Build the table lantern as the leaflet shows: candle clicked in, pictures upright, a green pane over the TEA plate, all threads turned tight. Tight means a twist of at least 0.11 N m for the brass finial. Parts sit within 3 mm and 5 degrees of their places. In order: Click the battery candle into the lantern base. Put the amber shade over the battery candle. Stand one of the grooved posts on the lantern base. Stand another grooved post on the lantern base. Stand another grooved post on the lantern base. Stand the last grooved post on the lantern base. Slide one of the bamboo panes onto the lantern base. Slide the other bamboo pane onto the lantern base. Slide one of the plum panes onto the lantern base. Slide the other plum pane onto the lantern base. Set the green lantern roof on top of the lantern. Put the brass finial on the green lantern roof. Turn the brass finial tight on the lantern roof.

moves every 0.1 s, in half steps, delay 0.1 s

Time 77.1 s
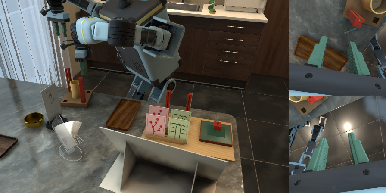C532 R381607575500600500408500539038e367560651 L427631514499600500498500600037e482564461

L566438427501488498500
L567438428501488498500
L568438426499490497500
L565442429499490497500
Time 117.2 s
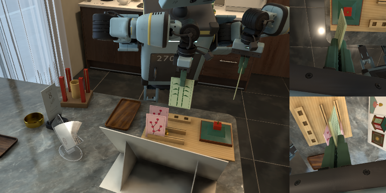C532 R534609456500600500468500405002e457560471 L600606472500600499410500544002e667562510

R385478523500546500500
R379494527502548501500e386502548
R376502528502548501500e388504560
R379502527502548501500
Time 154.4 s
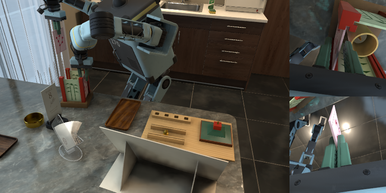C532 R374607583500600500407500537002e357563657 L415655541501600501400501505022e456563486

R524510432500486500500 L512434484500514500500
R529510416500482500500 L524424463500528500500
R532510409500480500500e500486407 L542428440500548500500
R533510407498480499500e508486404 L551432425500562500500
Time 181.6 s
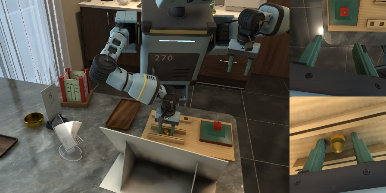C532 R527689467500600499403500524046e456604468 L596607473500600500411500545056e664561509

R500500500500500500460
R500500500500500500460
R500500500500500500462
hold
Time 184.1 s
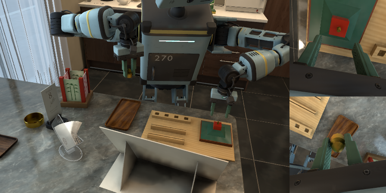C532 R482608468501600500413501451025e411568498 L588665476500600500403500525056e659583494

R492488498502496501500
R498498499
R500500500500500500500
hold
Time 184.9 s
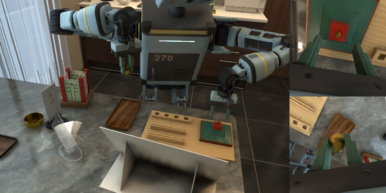C532 R481607468501600500414501450025e411567499 L588670473500600500403500525056e657586492

L499558493
L499546497
L501528498
L500512500
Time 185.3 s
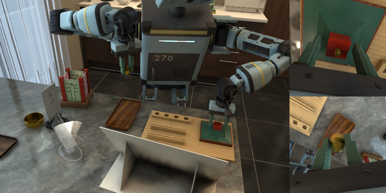C532 R481607468501600500414501450025e411567499 L588680472500600500403500525056e655592490

hold
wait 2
L500500500500500500460
L500500500500500500460
L500500500500500500460
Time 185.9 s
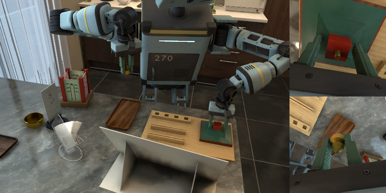C532 R481607468501600500414501450025e411567499 L588680472500600500403500525049e655592490

L500500500500500500460
L500500500500500500490
L500500500500500500490
R496498503500494500500 L500488500500500500490
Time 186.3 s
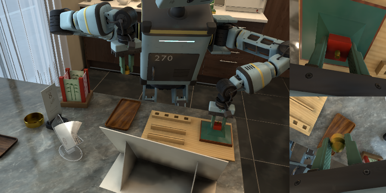C532 R481607468501600500414501450025e411567499 L588680472500600500403500525035e655592490

R490498506499486502500 L500468500e503478504
R482496514499476502500 L503438499e508460511
R477494520500466500500 L504410500500504500500
R477496520500464500500 L509390500500508500500
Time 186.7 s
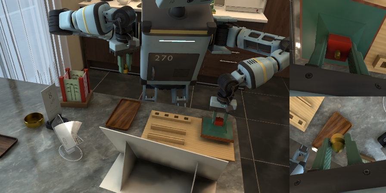C532 R478606470500600500421500438025e409568500 L588671472500600500403500525035e656587492

R482496516500472500500 L513380502500512500500
R489496508500482500500e494504508 L513376500500512500500e519442535
L513374500500512500500e514440535
R497500501 L515374501500512500500e511446536
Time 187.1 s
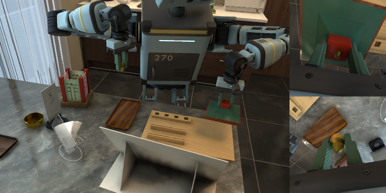C532 R475605473500600500434500425025e406570504 L591642472500600500406500534035e662573501

L516374499500512500500
L514378498500512500500
L513388500500512500500
L511408501500510500500e497468516
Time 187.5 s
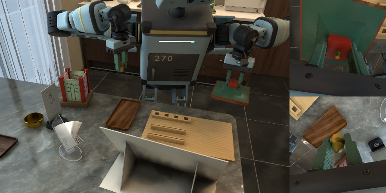C532 R475605473500600500434500425025e406570504 L595616472500600500410500543035e664564507

L507432499500506500500e495472511
L504460497500504500500
L503484499
hold
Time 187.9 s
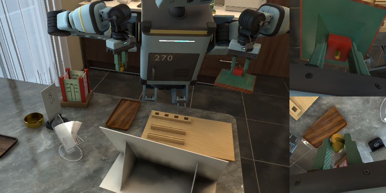C532 R475605473500600500434500425025e406570504 L596606472500600500411500546035e664561509

hold
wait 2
B500500499
B500498495
B500494486
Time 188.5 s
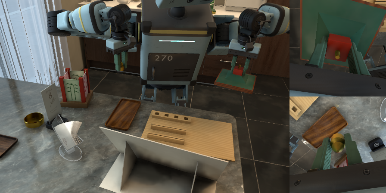C532 R474605473500600500434500425025e406570504 L596606472500600500411500546035e664561509

B500490475
B500486465
L496496500 B500483457
B500480449
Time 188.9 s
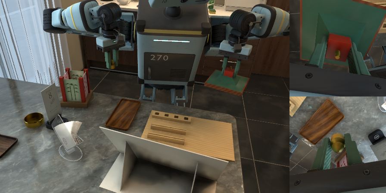C532 R460605480500600500426500432025e394570518 L580606466500600500416500555035e651561496

B499477441
B499474434
B499472429
R499500502 B499471424
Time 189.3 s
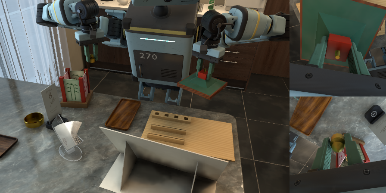C532 R433605497500600500415500448025e377570547 L548606460500600500429500570035e624560475

B498470421
B498469421
B499469421
B499470422
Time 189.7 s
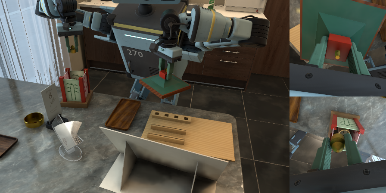C532 R407605525500600500405500470025e364570587 L509606461500600500448500585035e586560457

B499471424
B499472428
B499474433
B499476440
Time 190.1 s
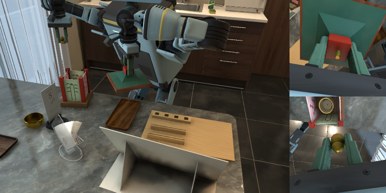C532 R388605555500600500400500492025e360570625 L474606470500600500468500595035e549560449

B499479447
B500483455
B500486464
B500490473
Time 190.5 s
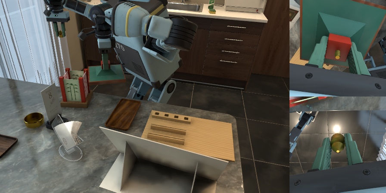C532 R380605576500600500400500506025e362570649 L454606480500600500481500598035e525560449

B500494483
hold
hold
hold
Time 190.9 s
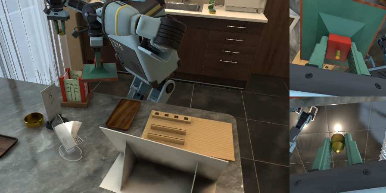C532 R379605581500600500400500509025e364570654 L449606482500600500484500599035e519560449

hold
hold
L489502515
L477510529500502500500
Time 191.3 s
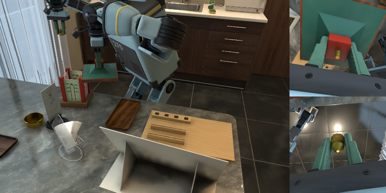C532 R379605580500600500400500509025e363570654 L449607483500600500484500599035e518560449

L462516548500506500500
L451522561500506500500
L444524571500506500500e415480520
L441526574499508502500e412478527
